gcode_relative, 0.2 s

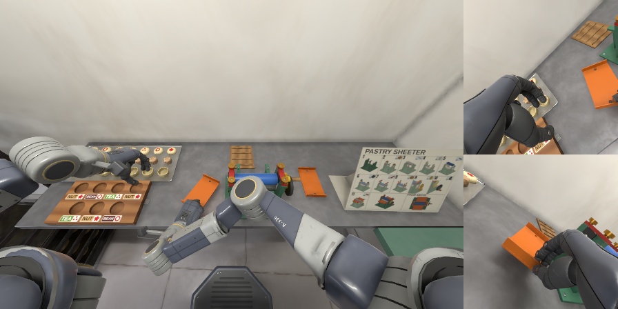R 373 157 887, 41 -13 -90, 86 -27 43, 0, tips 17 45 122, 24 57 125, 6 54 126, -10 41 57, -21 41 51. L 402 305 1102, 0 0 -100, -98 18 0, 40, tips 15 -19 125, 24 -75 126, 6 -75 125, -10 -40 66, -21 -39 60. Base. Head 0 48. Camera 112 3 1527, 67 0 -75, 0 -100 0

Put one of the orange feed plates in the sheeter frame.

T1 G91 G1 X-0.1 Y0.4 Z3.5 A-0.5 B-1.6 C0.0 S0.4
T1 M100 (thumb) 0.3 -0.5 1.8
T1 M100 (ring) -0.9 0.8 -0.8
